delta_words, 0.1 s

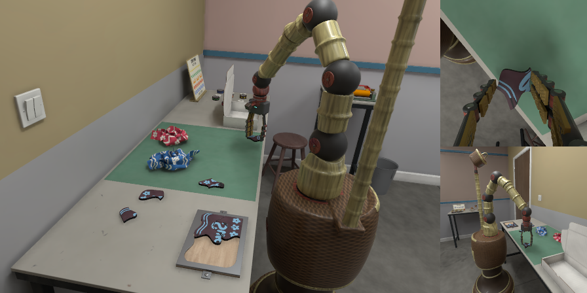R 204 585 1368, 0 100 1, -74 -1 68, 64. Base. Camera 653, 2 43 90, 100 -5 0

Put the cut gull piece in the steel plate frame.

R left 50 up 3 near 39 ccw 19 close 2 B500500500
